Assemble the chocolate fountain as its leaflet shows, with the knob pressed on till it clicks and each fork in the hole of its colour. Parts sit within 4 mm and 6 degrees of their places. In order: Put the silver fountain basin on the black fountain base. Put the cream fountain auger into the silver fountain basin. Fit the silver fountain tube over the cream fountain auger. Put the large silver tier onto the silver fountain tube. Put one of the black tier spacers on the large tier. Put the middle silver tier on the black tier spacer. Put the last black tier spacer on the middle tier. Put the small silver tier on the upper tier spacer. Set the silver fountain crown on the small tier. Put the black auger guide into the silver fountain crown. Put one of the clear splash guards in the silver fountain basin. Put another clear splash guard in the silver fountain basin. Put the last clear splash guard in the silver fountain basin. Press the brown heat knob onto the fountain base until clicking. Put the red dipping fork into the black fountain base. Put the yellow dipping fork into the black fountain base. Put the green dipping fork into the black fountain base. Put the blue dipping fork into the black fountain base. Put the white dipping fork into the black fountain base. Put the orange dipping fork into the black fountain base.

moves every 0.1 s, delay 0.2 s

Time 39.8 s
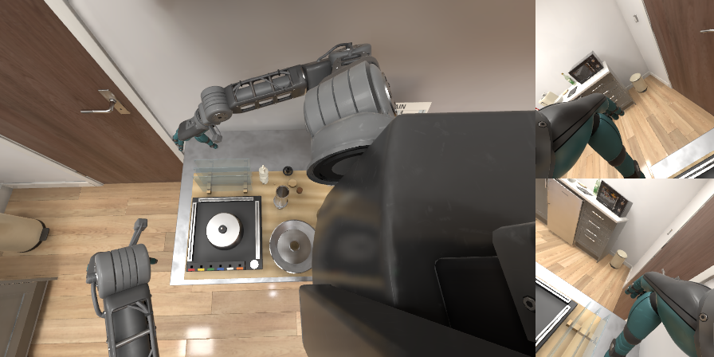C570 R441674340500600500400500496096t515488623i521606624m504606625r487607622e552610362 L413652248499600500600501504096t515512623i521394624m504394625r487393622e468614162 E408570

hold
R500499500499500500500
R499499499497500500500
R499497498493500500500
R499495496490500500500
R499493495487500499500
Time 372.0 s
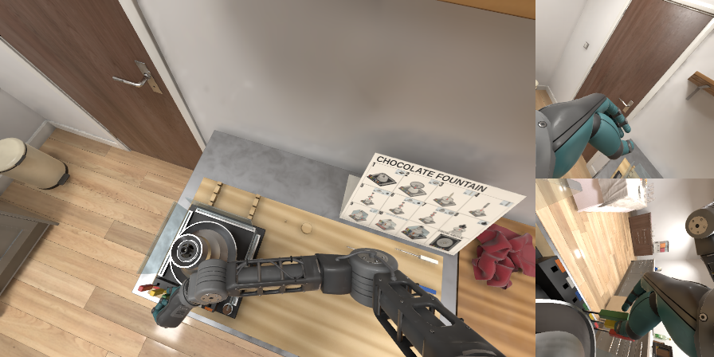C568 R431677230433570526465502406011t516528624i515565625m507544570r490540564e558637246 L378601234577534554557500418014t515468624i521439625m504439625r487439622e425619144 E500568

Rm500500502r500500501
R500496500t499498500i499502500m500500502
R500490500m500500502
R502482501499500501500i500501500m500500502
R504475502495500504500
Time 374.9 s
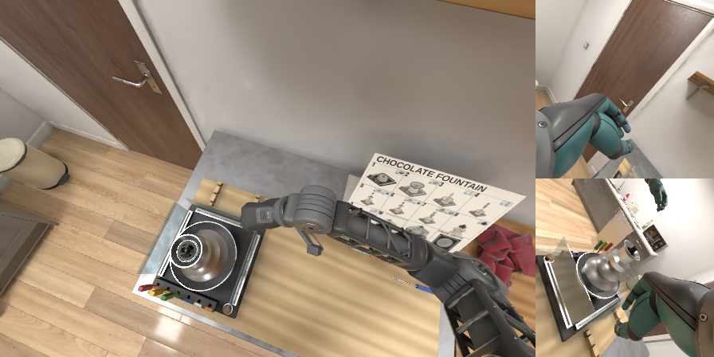C568 R495654281493597525401496490014t515526624i515568625m506544574r490540566e601628242 L378601234577534554557500418014t515468624i521439625m504439625r487439622e425619144 E500568

R538534503492517500500
R539533501492517500500
R540532498492516501500
R541529497492516501500
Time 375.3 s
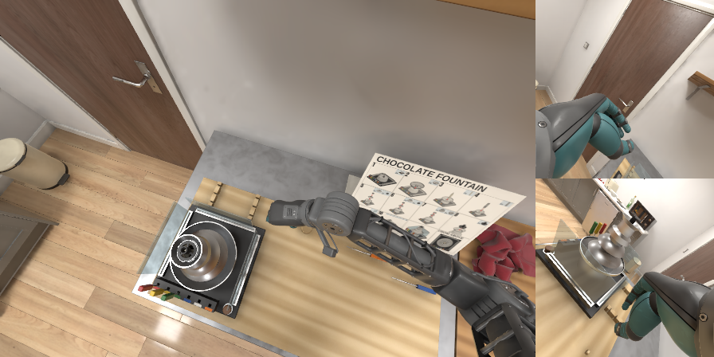C568 R512669282498599513401496516014t515526624i515568625m506544574r490540566e612626230 L378601234577534554557500418014t515468624i521439625m504439625r487439622e425619144 E500568

R541527495492516502500
R541524494492516502500
R542521493492517503500
R543518492492517503500
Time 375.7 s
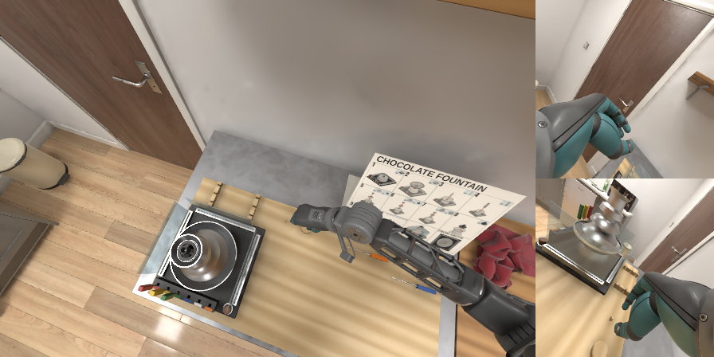C568 R530682280498600501408498539014t515526624i515568625m506544574r490540566e622620219 L378601234577534554557500418014t515468624i521439625m504439625r487439622e425619144 E500568

R543516490492516504500
R542513489493516504500
R543512488493517504500
R543511486493517505500
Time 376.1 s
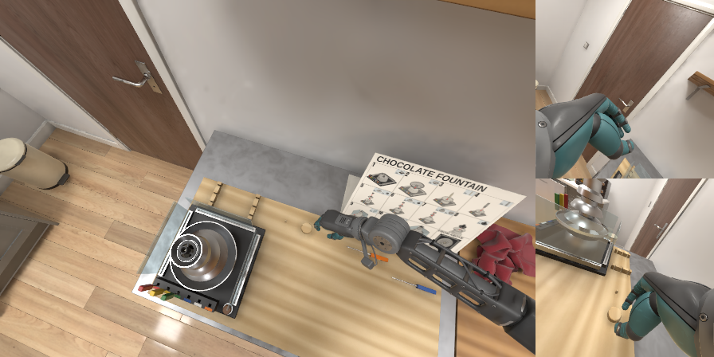C568 R549689276491599490421499561014t515526625i515568625m506544574r490540566e631610210 L378601234577534554557500418014t515468624i521439625m504439625r487439622e425619144 E500568

R543509485494516506500
R542508483494516506500
R537507485495514506500
R527505488497510505500e505480498
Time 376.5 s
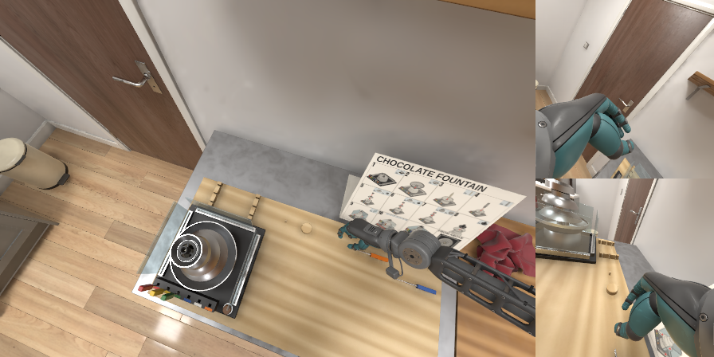C568 R568693269480597484439500579014t515526625i515568625m506544574r490540566e639594206 L378601234577534554557500418014t515468624i521439625m504439625r487439622e425619144 E500568

R520504491498508504500e503488493
R517503491498507503500e502491492
R519502492498507503500e501494488
R520502492498508504500
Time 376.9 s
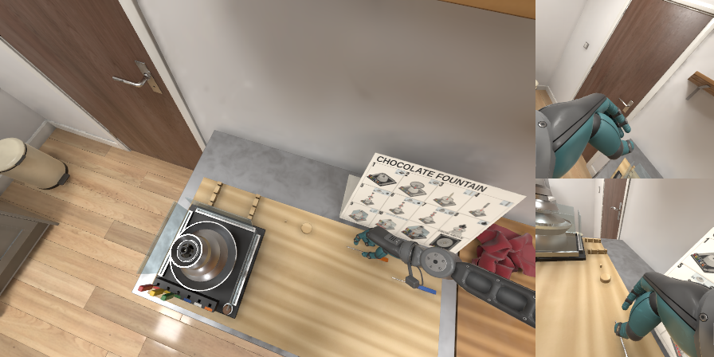C568 R580695264472595484453501588014t515526625i515568625m506544574r490540566e642583204 L377601234577534554557500418014t515468624i521439625m504439625r487439622e425619144 E500568

R521503490498508504500
R522503489498508503500
R522502490499508503500
R528504487499510504500e488513457
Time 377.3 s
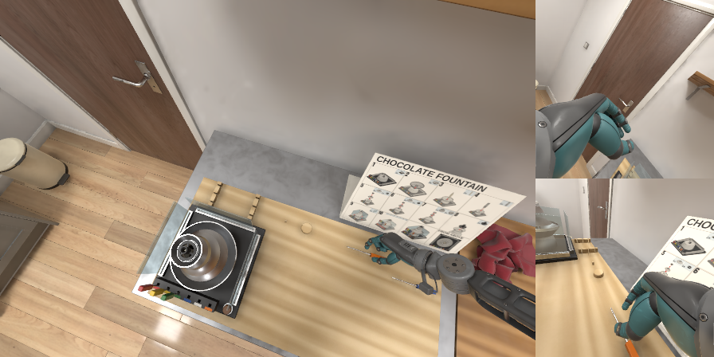C568 R588696260466593484462502593014t515526625i515568625m506544574r490540566e642583197 L378601234577534554557500418014t515468624i521439625m504439625r487439622e425619144 E500568

R538506480498514506500e478521444
R545507475497516507500e469526440
R546506474498517508500e464529447
R545507475499517508500e461530456
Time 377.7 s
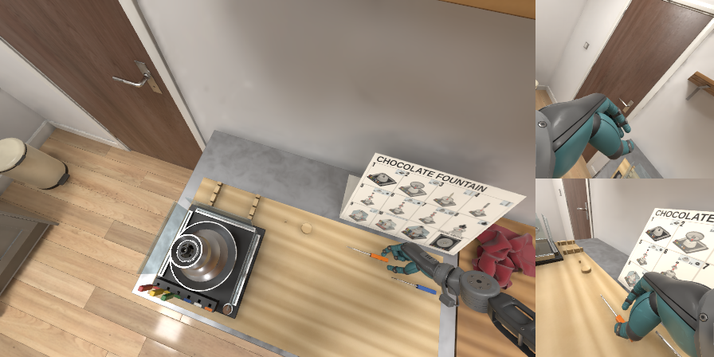C568 R604698252455589490482502598014t515526625i515568625m506544574r490540566e632591172 L378601234577534554557500418014t515468624i521439625m504439625r487439622e425619144 E500568

R544507474500517507500e461531467
R544507473500516507500e464530478
R544507472500516508500
R540507474501516507500
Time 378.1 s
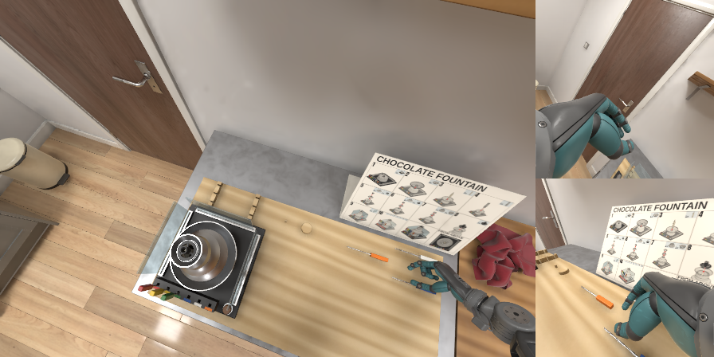C568 R621700242445583501505502600014t515526625i515568625m506544574r490540566e620601159 L378601234577534554557500418014t515468624i521439625m504439625r487439622e425619144 E500568

R536506478501514506500
R527504484501510505500
R518502490501506503500
R509501494500503501500
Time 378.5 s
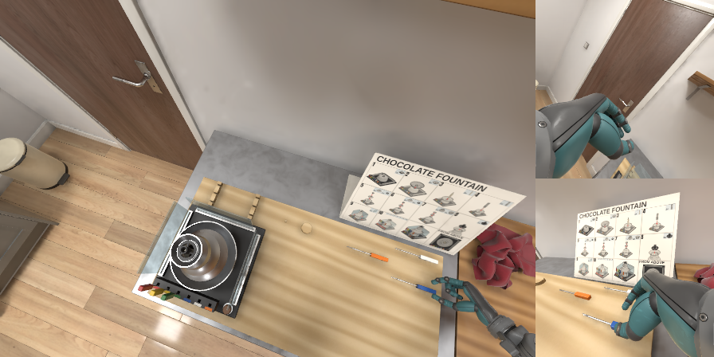C569 R636699229438576517529503596014t515526625i515568625m506544574r490540566e608606155 L376597236578534553556500417014t515468624i521439625m504439625r487439622e421615145 E500568

hold
R501500500
hold
hold
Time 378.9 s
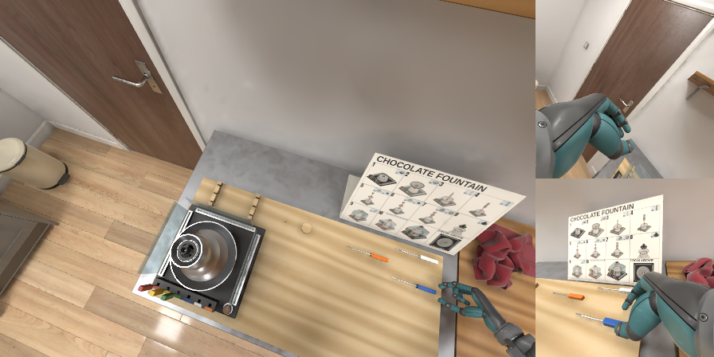C568 R640703230437576518530503595014t515526625i515568625m506544574r490540566e611611156 L378601234577534554557500418014t515468624i521439625m504439625r487439622e425619144 E500568

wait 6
R500502500500501500500
R499505501
R498509501501502500500
R499512501502502500500
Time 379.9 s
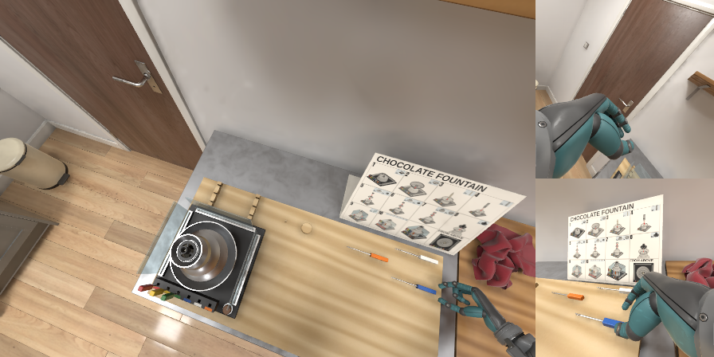C568 R640704230437576518531503595014t515526625i515568625m506544574r490540566e610611157 L378601234577534554557500418014t515468624i521439625m504439625r487439622e425619144 E500568

R499514501
R499515501
R499513500
R499509500
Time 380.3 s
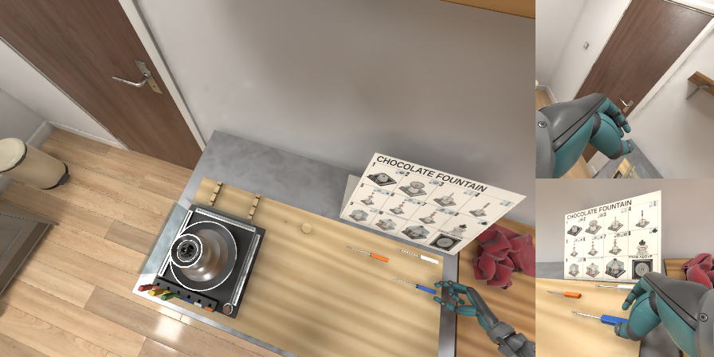C568 R640709230438575520533501595014t515526625i515568625m506544574r490540566e609616160 L378601234577534554557500418014t515468624i521439625m504439625r487439622e425619144 E500568

R500505500
hold
hold
hold
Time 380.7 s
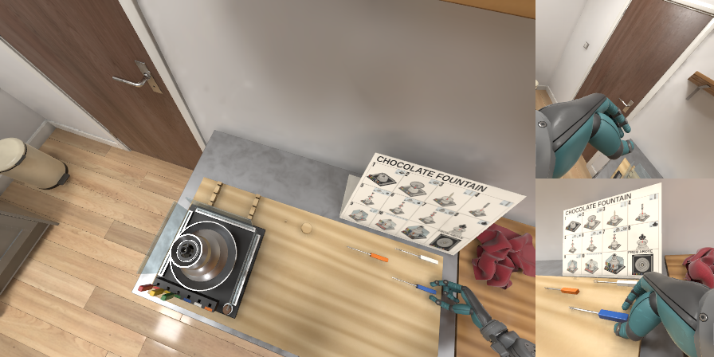C568 R640712230438575520533501595014t516526625i515568625m506544574r490540566e608618161 L378601234577534554557500418014t515468624i521439625m504439625r487439622e425619144 E500568

Rt499505500i500496500
hold
Rt499506500i500496500
Rt498506499i500496500
Rt498507499i500496500
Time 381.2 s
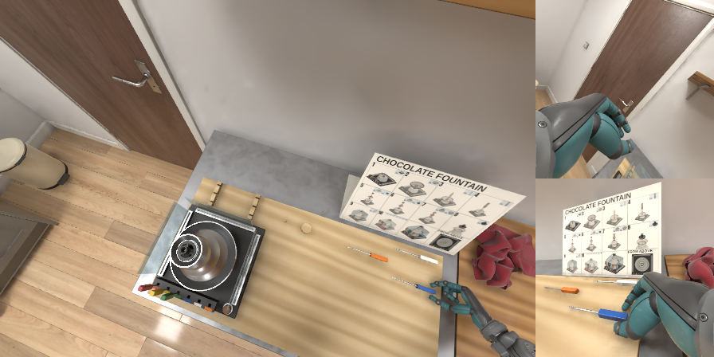C568 R640712230438576520533502595011t517528625i516564625m506544574r490540566e609618161 L378601234577534554557500418014t515468624i521439625m504439625r487439622e425619144 E500568

Rt498507499i500495500
Ri500495500
Rt498506500i500495500
Ri501494500
